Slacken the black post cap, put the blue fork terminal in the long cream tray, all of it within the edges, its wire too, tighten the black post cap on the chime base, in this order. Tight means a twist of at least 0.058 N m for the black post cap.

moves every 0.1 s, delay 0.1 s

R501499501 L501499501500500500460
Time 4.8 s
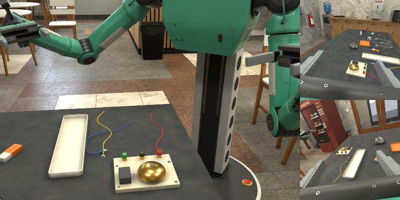C523 R413548469554508416416513447110e430583585 L562543394409507460461513591110e617613471

L498500502499501499460
L494502503498503498460
L486504506496506495460
R502499500 L477507509494509493468
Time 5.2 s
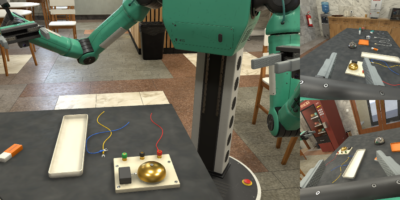C523 R413548469554508416416513447110e430583585 L558544395407510464466517592035e618613470

L472509512493511491500
L469510514492513490500e500495486
L469510514491514489500e499494484
L471511512491513489500e500493483
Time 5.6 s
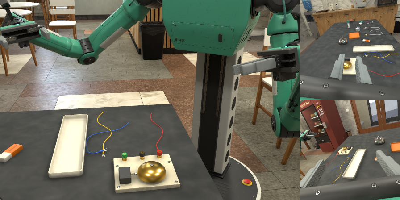C523 R413548469554508416416513447110e430583585 L545548401404520479486532594024e618611465

L474512512491513489500e502492482
L475513511492514489500e501491481
L476514511492514489500e499491481
L478513510491513490500
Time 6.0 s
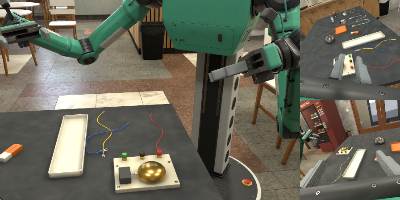C523 R413548469554508416416513447110e430583585 L535553405405532493507543590024e619608459

L480513509491513490500
L481513508492513489500
L483514507492513489500
L484514506492513490500
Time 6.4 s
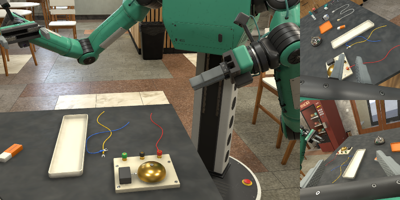C523 R413548469554508416416513447110e430583585 L526559408411546505531551580024e618603451

L485514505491513490500e492488482
L486514504491513489500e490487481
L488514503492513489500e491485480
L489513501492513489500e491484480
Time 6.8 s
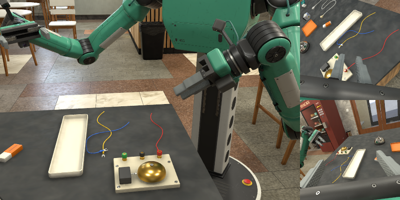C523 R413548469554508416416513447110e430583585 L519566410422560515554554565024e616598443

L490512499491513489500e490484481
L491512498491513490500
L492512497491514490500e495479477
L493511495491513489500e500474474
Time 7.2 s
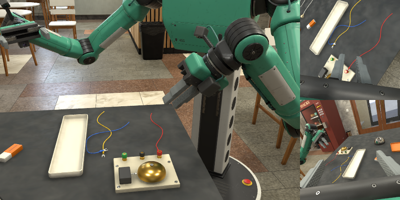C523 R413548469554508416416513447110e430583585 L514572410436574520573551546024e612592435

L494509493491513489500e501469472
L495508492492513490500e499468474
L495508490492513490500e493472479
L495508489491513489500e491470479
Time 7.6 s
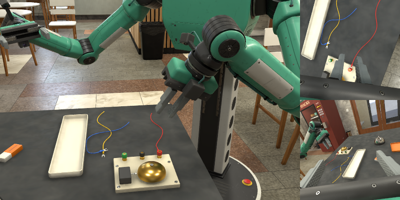C523 R413548469554508416416513447110e430583585 L511576407453586521587543524024e612580424

L495506488491513489500e489469480
L495504486491513490500e490466480
L495504485492513490500e486467483
L496503483491513490500e483470486
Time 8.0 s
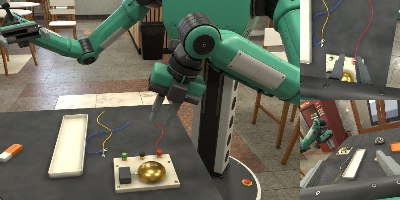C523 R413548469554508416416513447110e430583585 L508579401471594517596530501024e607567416

L494504484491513490500e481469487
L492505485491513489500e478471490
L489508488491512490500
L486512492492512491500
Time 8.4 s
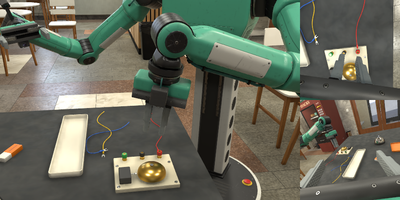C523 R413548469554508416416513447110e430583585 L505582394489599508597513479024e600554410

L487513496493510492500
L490509498495507494500
L495505499497504497500
hold
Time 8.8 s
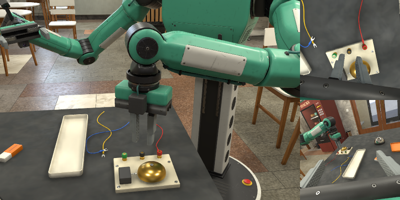C523 R413548469554508416416513447110e430583585 L499587392500600501594500466024e590550411

hold
hold
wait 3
L502499501
hold
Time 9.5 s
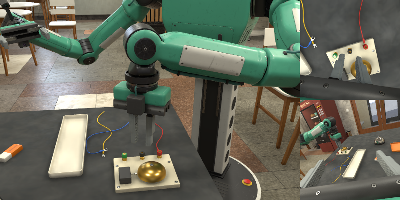C523 R413548469554508416416513447110e430583585 L499587392500600500594500466024e589549411

hold
hold
L501501501
L501505502
L501510502
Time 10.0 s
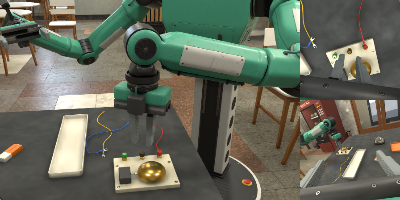C523 R413548469554508416416513447110e430583585 L499587392500600500594500466024e590550411

L501514502
L501515502
L502513502
L501509501
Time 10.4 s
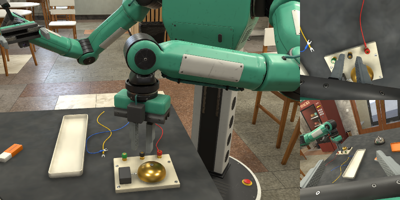C523 R413548469554508416416513447110e430583585 L499593393500600500594500466024e590552411

L501504500
L501501501
hold
L501499500500500500476
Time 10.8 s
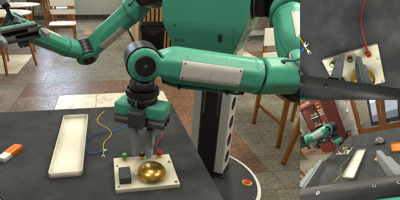C523 R413548469554508416416513447110e430583585 L499595393500600500594500466024e590553412

L501499500
hold
hold
L502499501500491500500
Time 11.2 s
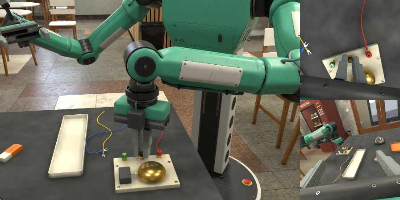C523 R413548469554508416416513447110e430583585 L499595393500600500594500466011e590553412

L502499501500477500500
L502499501500462500500e496510505
L502499501500451500500
L501500501500446500500
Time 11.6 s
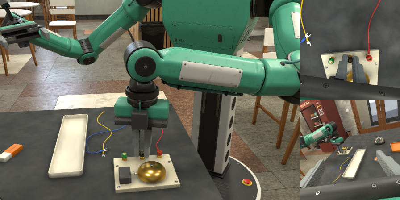C523 R413548469554508416416513447110e430583585 L499595393500600500600500496011e590555413

L502500501501444500500
L502500501501444500500e496504503
L502500501501443500500
L502500501500444500500e498501501
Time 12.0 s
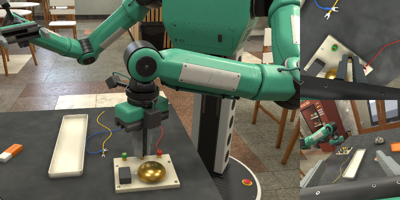C523 R413548469554508416416513447110e430583585 L499595393500600500572500570011e589559415

L502500501500444500500
L502500501501444500500e498500500
L502500501501444500500e498498499
L502500501501444500500
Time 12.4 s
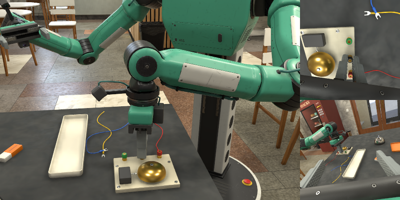C523 R413548469554508416416513447110e430583585 L499595393500600500497500600011e588560415

L502500501501443500500e498498499
L502500501501444500500
L502500501501443499500e498498500
L502500501501447499500
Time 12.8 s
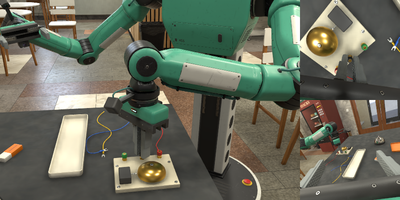C523 R413548469554508416416513447110e430583585 L499595393499600500425499566011e589559415

L502500501500455500500
L502500501500469500500
L502500501500485500500
hold
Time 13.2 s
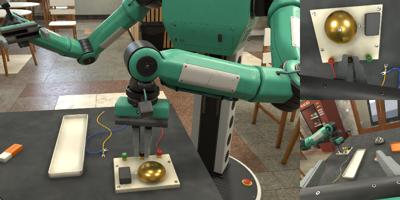C523 R413548469554508416416513447110e430583585 L499595393499600500400499507011e588561416

hold
L502500501501501499511
hold
L501500500500500500500
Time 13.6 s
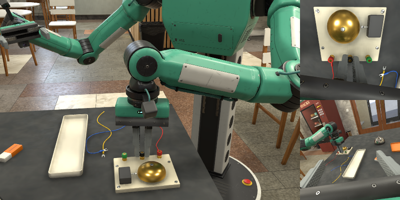C523 R413548469554508416416513447110e430583585 L499595393500600500400500503014e588561416

hold
L501498500
L501494501e500492496
L501489501500501500500e501487494
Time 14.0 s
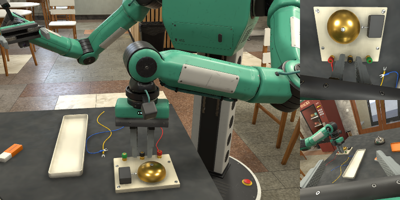C523 R413548469554508416416513447110e430583585 L499596393500600500400500503022e588561416

L499484501498503501500e501483492
L497482501496505502500
L493483503493508504500
L489486504491511505500
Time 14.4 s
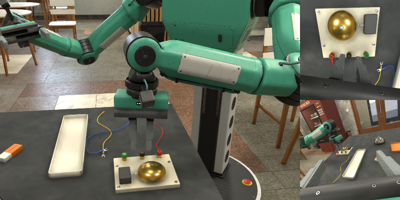C523 R413548469554508416416513447110e430583585 L498590393499600497400499507022e589555413

L487489505489513505500
L486491504488514506500
L486491505488515506500
L486491505488515506500
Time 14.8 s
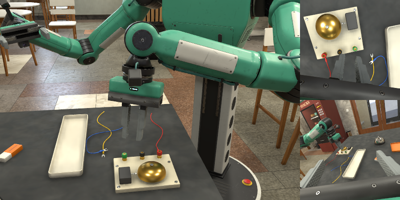C523 R413548469554508416416513447110e430583585 L493585395489598483403494525022e589553412

L486493505488514506500
L486497505488514506500
L486501505488514506500
L486504505488514506500
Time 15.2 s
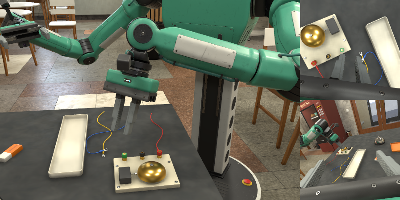C523 R413548469554508416416513447110e430583585 L486583397476592470412492547022e590553412

L485505506488514506500
L486506506488514506500
L486505506488514506500
L488504506489513505500
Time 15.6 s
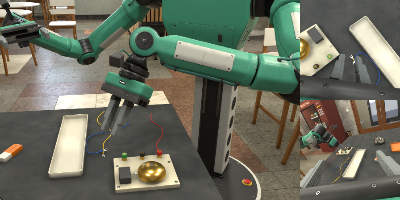C523 R413548469554508416416513447110e430583585 L479585400461583461424495565022e592555412

L491503505492510504500
L495502503495506503500
L498500501
L500499501
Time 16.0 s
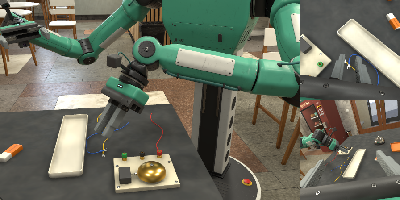C523 R413548469554508416416513447110e430583585 L475587401451576458435500576022e594557413

hold
hold
L500504500500501500492
L499509499
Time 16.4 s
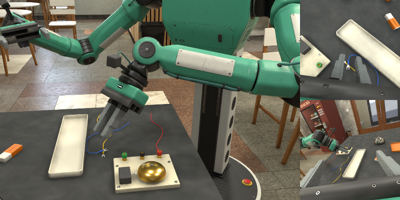C523 R413548469554508416416513447110e430583585 L475587402450576458435500576022e594557413

L497515498500501500500
L496518497500501500500
L497517498
L499514499499501501500
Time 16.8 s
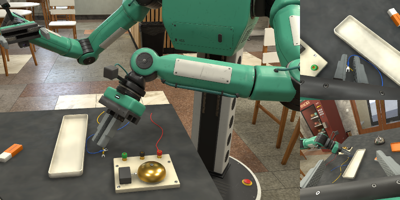C523 R413548469554508416416513447110e430583585 L473594401450576459436500577014e593560414

L501508500
L502505500500500500500
hold
hold
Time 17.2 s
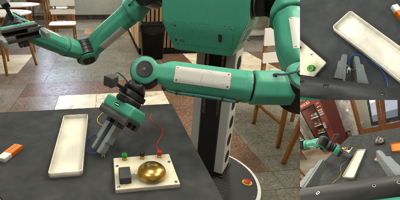C523 R413548469554508416416513447110e430583585 L472598400449575459437500578014e594562415

L501499500500500500486
hold
hold
hold
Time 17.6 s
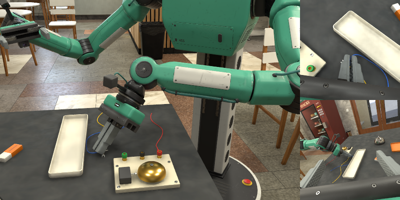C523 R413548469554508416416513447110e430583585 L472598400449575459437500578003e593562415

hold
L501497500
L501494501
L501489501500501500500
L500484501499502500500
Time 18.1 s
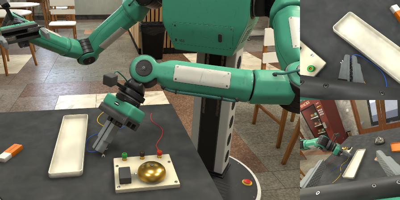C523 R413548469554508416416513447110e430583585 L472596401449575459437500578003e593561414

L499478502499505501500
L498473504498507501500
L497467505498509500500
L496463506497512500500
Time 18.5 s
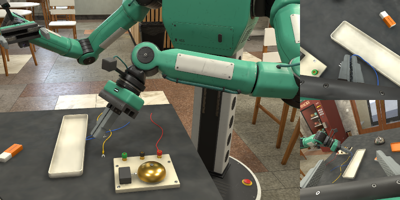C523 R413548469554508416416513447110e430583585 L471587401445574461443502582003e594558413

L494459508496515501500
L494458509496516501500e501475491
L493457509496517501500
L493459510495518501500
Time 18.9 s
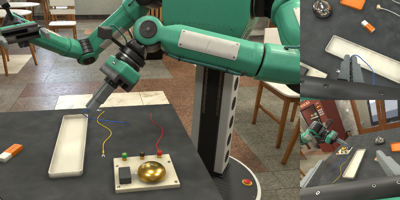C523 R413548469554508416416513447110e430583585 L469570405438572470462506592003e594548409

L492462511495519501500
L492465512495519501500
L491469513495518501500
L490473514495518501500
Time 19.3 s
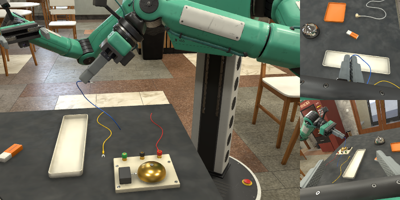C523 R413548469554508416416513447110e430583585 L465555409430570483489513598003e594539407

L489477514496519501500
L489481515496519501500
L489485516495518501500
L489486517495518501500
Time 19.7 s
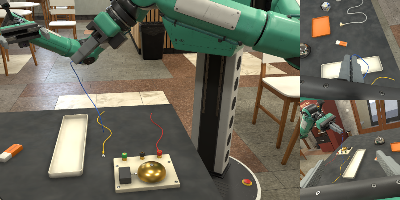C523 R413548469554508416416513447110e430583585 L460546415427568498515520597003e590534407

L489486516495518501500
L489487516495517501500
L491488515496516501500
L493490513497514501500
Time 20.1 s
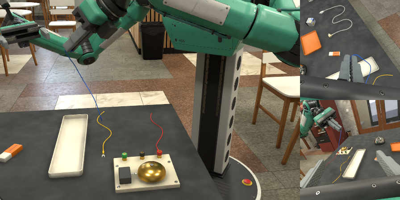C523 R413548469554508416416513447110e430583585 L454541422427568512539527588003e584532408

L495492510497511500500
L496493508497509500500
L497494506498506500500
L499496504499504501500
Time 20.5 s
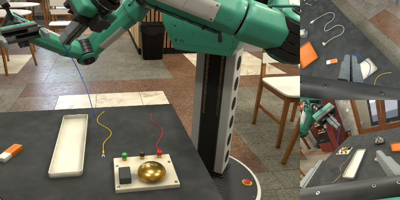C523 R413548469554508416416513447110e430583585 L452538426430568520553531579003e579530409

hold
hold
hold
hold
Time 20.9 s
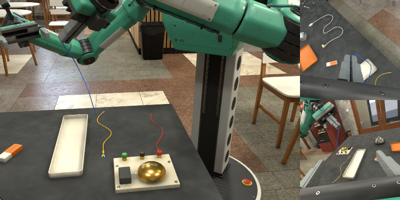C523 R413548469554508416416513447110e430583585 L451538427430568522554531578003e579530409

hold
hold
L498500502500499499500
L494501504
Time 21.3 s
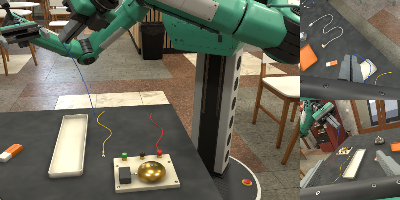C523 R413548469554508416416513447110e430583585 L451538427430568522554531578003e579530409

L489502507501498500500
L484503509502496500500
L478505513502494499500
L474507515502493499500
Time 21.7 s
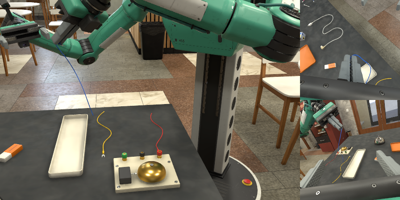C523 R413548469554508416416513447110e430583585 L445540430430569520551529581003e574530411

L474510515502493499500
L478513510502493500500
L486514503503493500500
L495515494503492499500
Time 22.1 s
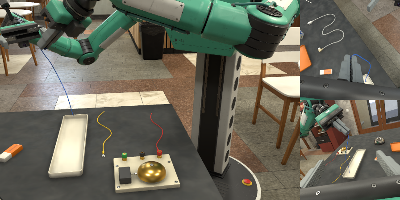C523 R413548469554508416416513447110e430583585 L434545435429569515543525587003e564529416

L505513484503491499500
L513513476504490499500
L519512468504490499500
L522512464504490498500
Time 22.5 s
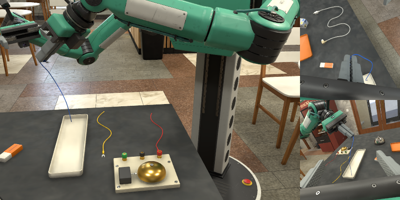C523 R413548469554508416416513447110e430583585 L436551427429570509531520593003e566532415

L524513462504489498500
L524515462504489498500
L523519465504489498500
L522523467504489498500
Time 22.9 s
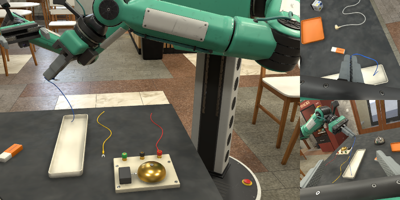C523 R413548469554508416416513447110e430583585 L447558409430572501515513598003e577536411

L522527469504489498500
L521530470504489499500
L518532474504490499500
L515533477504490498500
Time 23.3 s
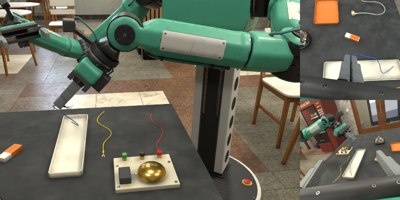C523 R413548469554508416416513447110e430583585 L454570398432573496501507600003e583540410

L512532481503491498500
L509531484502492499500
L507530488502493499500
L505527491502494499500
